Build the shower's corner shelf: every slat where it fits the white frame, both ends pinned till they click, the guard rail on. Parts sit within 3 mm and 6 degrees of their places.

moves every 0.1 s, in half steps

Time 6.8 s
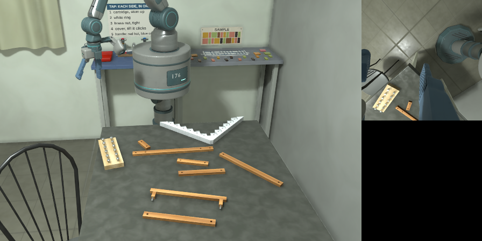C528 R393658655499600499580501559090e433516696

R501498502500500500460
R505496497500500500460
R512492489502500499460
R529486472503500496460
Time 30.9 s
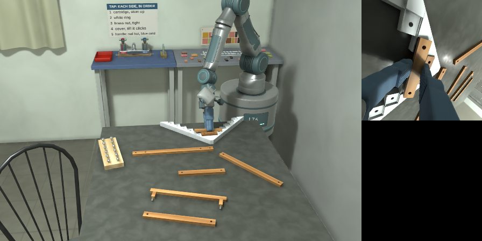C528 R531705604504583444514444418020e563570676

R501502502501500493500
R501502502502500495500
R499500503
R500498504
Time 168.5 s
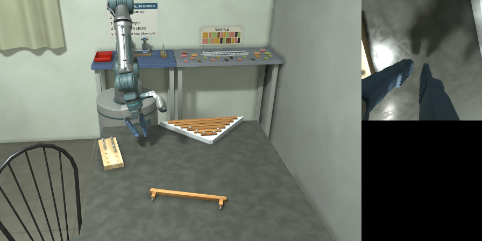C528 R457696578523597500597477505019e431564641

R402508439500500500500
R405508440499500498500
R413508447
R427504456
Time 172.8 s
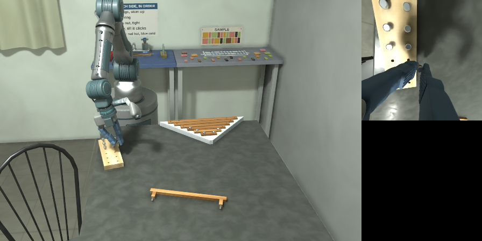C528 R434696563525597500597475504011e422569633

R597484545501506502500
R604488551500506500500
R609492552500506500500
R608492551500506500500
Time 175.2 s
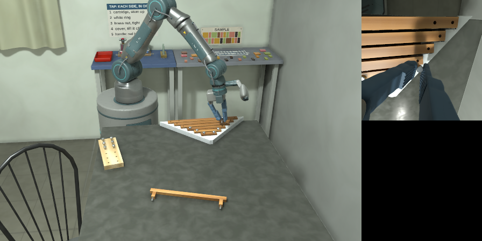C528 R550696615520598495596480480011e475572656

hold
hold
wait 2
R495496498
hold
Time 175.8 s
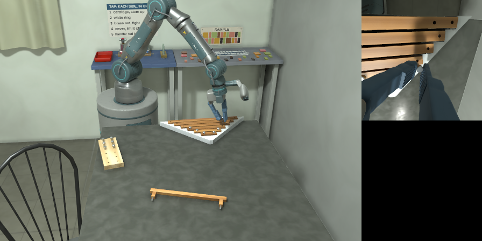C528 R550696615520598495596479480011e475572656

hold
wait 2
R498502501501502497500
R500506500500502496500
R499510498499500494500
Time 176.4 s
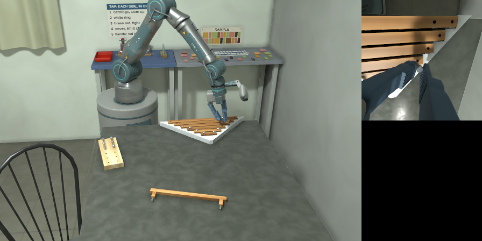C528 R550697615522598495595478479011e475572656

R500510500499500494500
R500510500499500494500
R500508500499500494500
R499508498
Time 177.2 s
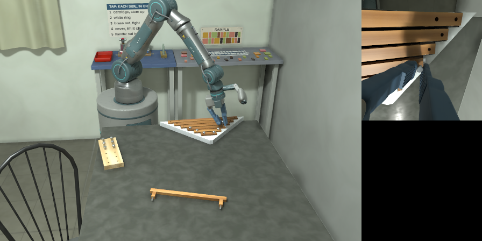C528 R551702615526596495594474480011e476573654

hold
hold
hold
R497502499
R497508499
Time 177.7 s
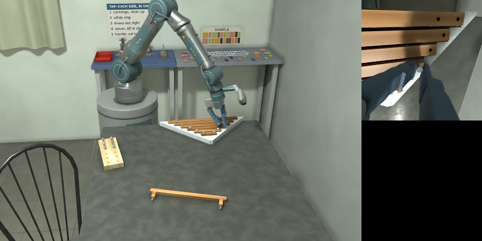C528 R551703615526596495594473480011e476573654

R498512501
R496514502
hold
R496502500500500500510
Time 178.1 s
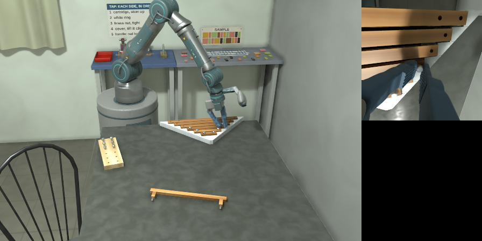C528 R551705615526596495594473480011e478574654

R496500500500500500508
hold
R496502502
hold
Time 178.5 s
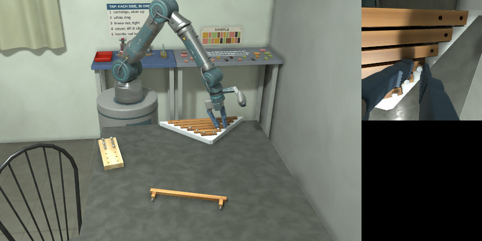C528 R551705615526596495594473480019e477574653

hold
R498486501501500502500
R496472500500500504500
R496464500500500504500
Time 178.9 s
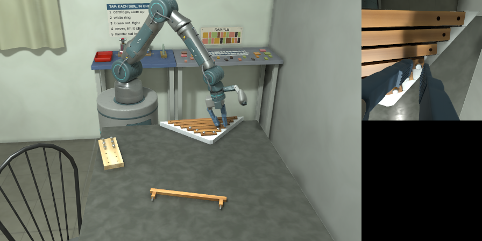C528 R550702615524597495595476480019e477574654

R494468501501500506500
R492476502501500506500
R487486502501500506500
R484496504501500506500
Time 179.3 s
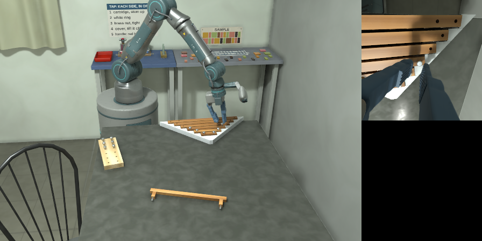C528 R549698615520598496596480480019e475572655

R486502503501500506500
R492510502
R496514502
R498516501
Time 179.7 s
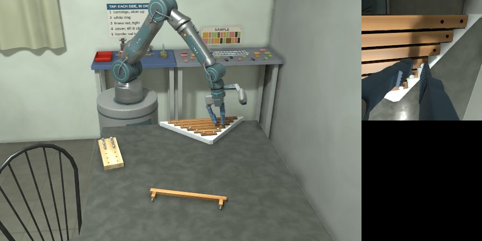C528 R548701615518598496596482479019e476573655

R498514501
R498516501
R498518501
R496522502
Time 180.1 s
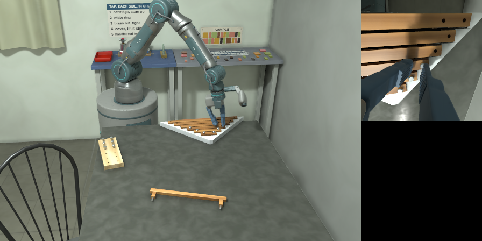C528 R548703615518598496596482479019e478574654

R495514503
R493514504
hold
hold
R492504502
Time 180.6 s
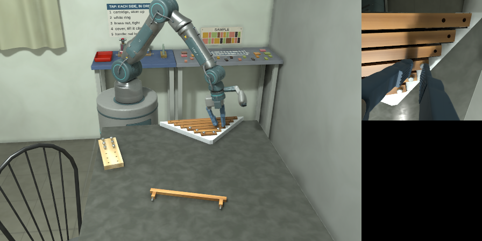C528 R548703615519598496596481480019e478574654

R489496501
R473482496
R453470488500498500500
R429466475499496498500
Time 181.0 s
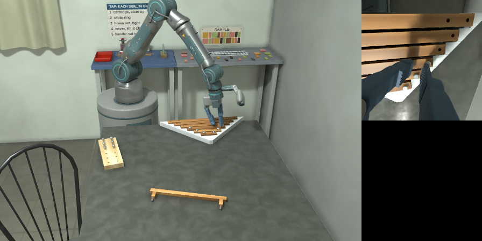C528 R544700614518598496596482480019e474572655

R409476465499494498500
R392484458500494500500
R385488457500494500500
R383490458500494500500
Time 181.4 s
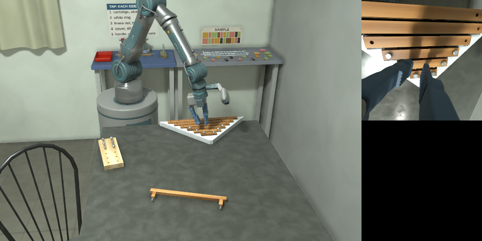C528 R524697606519598497597480484019e462566653

R383492458499492498500
R384492456499492498500
R384492456499494498500
R384492456498494501500
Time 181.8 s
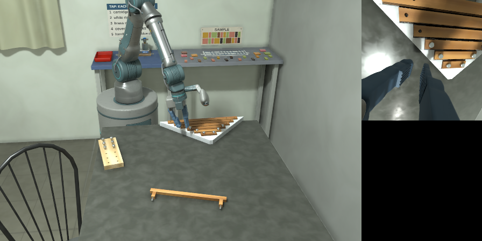C528 R501696598522598497597478489019e450563652

R382494456498494501500
R384496456500494500500
R383498458500494500500
R384502456500494500500
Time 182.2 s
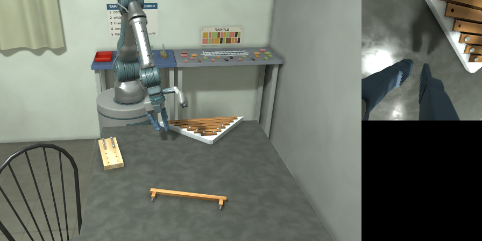C528 R480695590522597498597477493019e440562650

R384504456500494500500
R384506456500494500500
R385506457498494501500
R385506457498494501500
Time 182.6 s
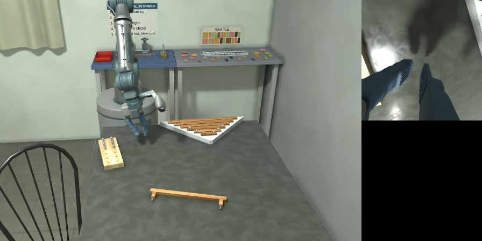C528 R454696580524597498597476498019e431563644

R384506456500492500500
R384506456500492500500
R386506456500494500500
R395504461500494500500
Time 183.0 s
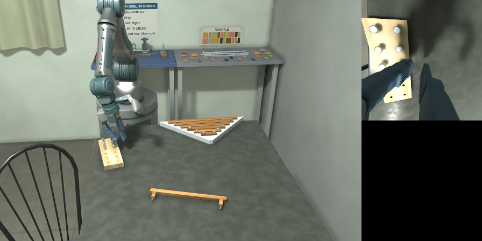C528 R431698572525597500597475502019e421567637

R409504465
R433502473499496503500
R458500483
R481498494
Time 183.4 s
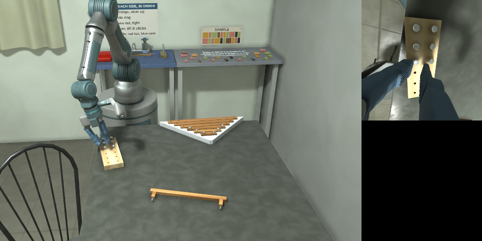C528 R416699566525597500597475505019e414570633

hold
hold
R501498502500500500500
hold
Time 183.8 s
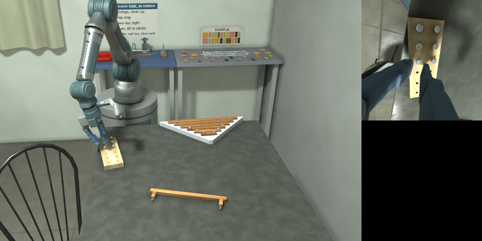C528 R416699566525597500597475505019e414570632

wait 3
R502498504
hold
R504496503
R502496504
hold
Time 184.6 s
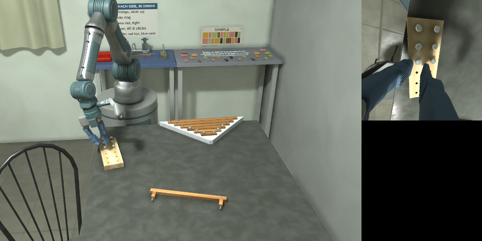C528 R416699566525597500597475505019e414570632

hold
R503506501
R504516503
R505530502
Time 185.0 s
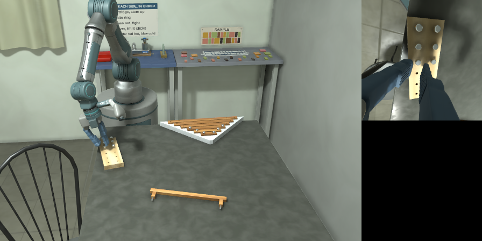C528 R416700566525597500597475505019e414571631

R504536504
R504530503
R499518503
hold
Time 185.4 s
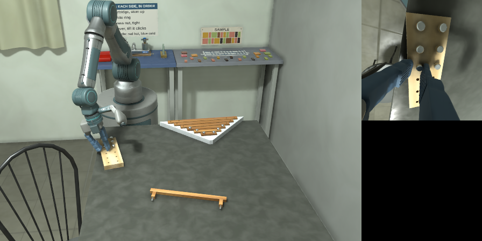C528 R417707566525597501597475505019e413573628

R499500503
R501498502500500500481
hold
hold
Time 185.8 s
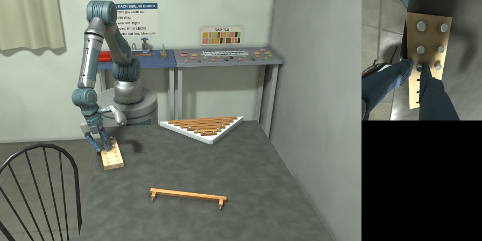C528 R416707566525597501597475505016e413573627

hold
R502498504
hold
hold
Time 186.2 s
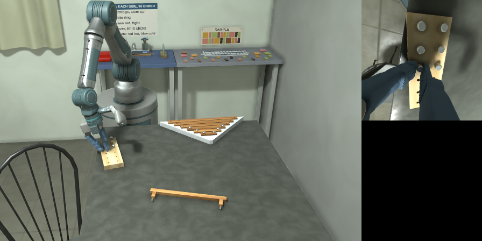C528 R417707566525597501597475505011e413573628

R501498502
hold
hold
R501492502
R501482502
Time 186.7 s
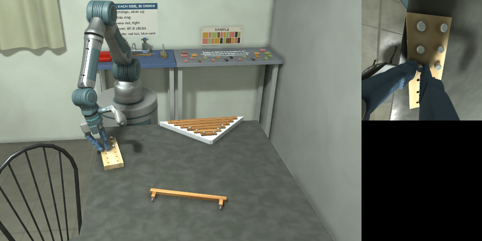C528 R417707566525597501597475505011e413573628

R501468502
R504456504
R515452512
R531452522
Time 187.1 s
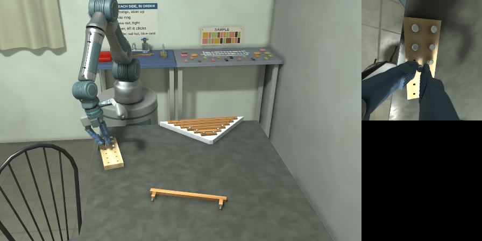C528 R418698567525597500597475505011e415570633

R556464537
R577474546
R595484555499500503500
R602488561
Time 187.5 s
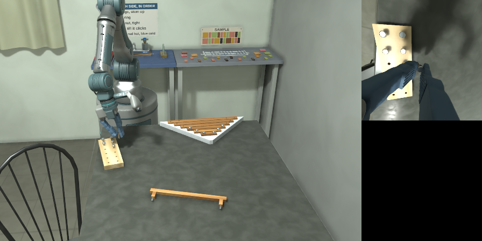C528 R434694576523597500597477505011e422564642

R604490564
R604490564
R603492562502500499500
R606494563500500500500
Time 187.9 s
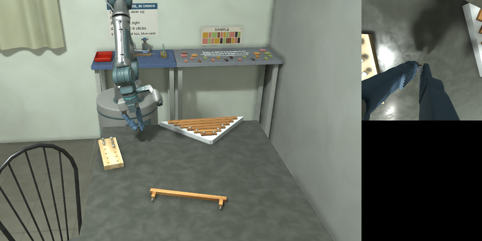C528 R455693588522598500597478505011e430560651

R604498564
R604502564500500500500
R603506562
R605508561
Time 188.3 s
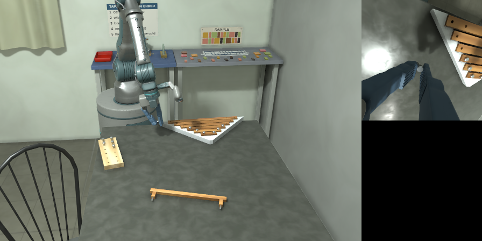C528 R476694601521598500598479505011e437559657

R605506561
R603508562500500500500
R594506558
R582506548
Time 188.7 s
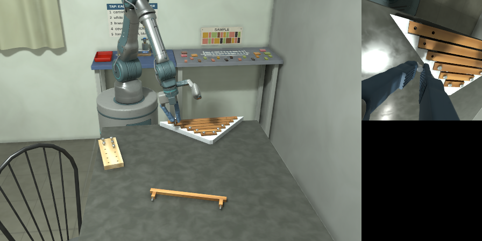C528 R496695612520598500598480505011e445559660

R560504535
R538502521
R518500509
hold
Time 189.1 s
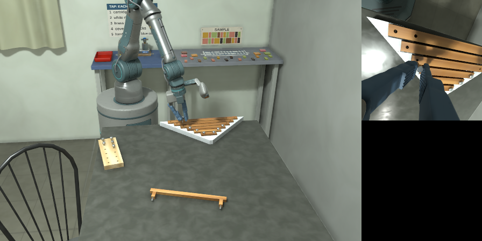C528 R503696616521598500598479505011e449560661

hold
hold
R498496501
R498500501
R499504503501500497500
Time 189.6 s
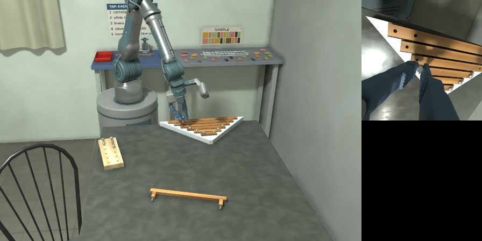C528 R503697616521598500598479505011e449560661

R501510502500500496500
R500510500502500495500
R500510500502500495500
R498510501502500495500
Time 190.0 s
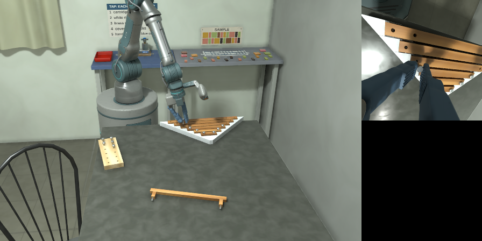C528 R504699616525597501597475505011e450561659

R499510503
R499510503499500498500
R498510501
R498510501
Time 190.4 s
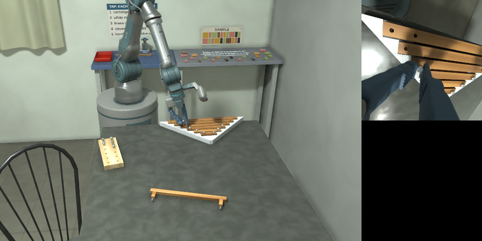C528 R503701616526597501597474505011e451561657

R498508501
hold
hold
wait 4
R497498499
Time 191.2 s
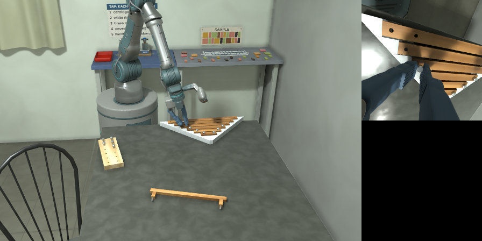C528 R503703616526597501597474505011e452562656

hold
hold
hold
R498504501
R498508501
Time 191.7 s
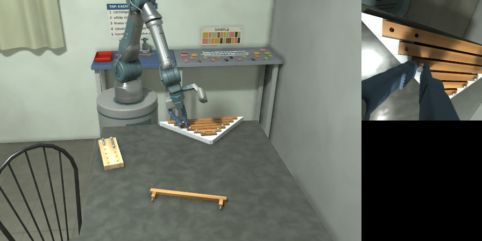C528 R503703616526597501596474505011e452562656

R499512503
R496510502
R496506502
R496502502500498500510
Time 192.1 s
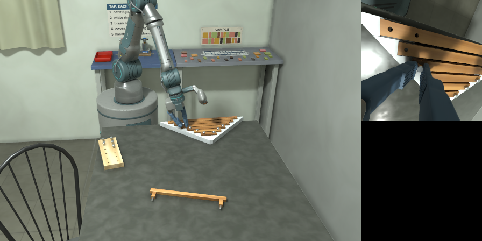C528 R504705616526597501596474504011e453563654

R496500502500498500508
hold
R496500502
hold
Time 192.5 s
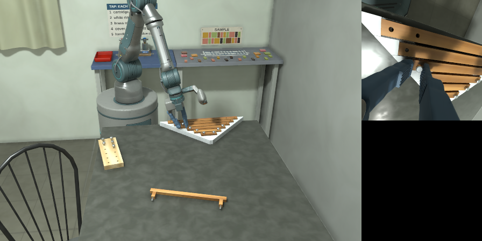C528 R503705616526597501596474505019e453563654

hold
R498486501499500503500
R498472501500500504500
R498466501498500505500
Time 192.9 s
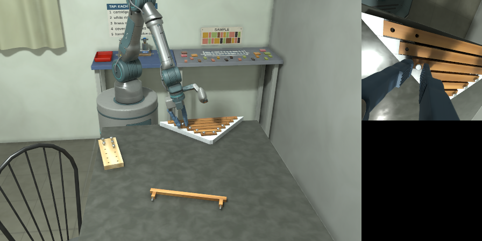C528 R503702616524597501597476505019e452562656

R496470500498500505500
R491478500499500507500
R486484498499500507500
R485496501499500507500
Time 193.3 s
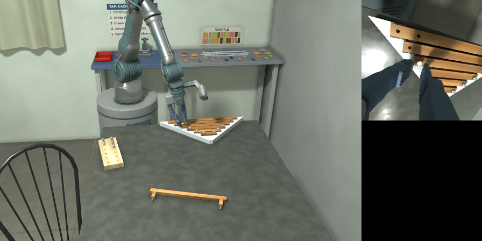C528 R501698616520598500598480506019e450560659

R487504500
R492510502499500503500
R496512500
R499514503
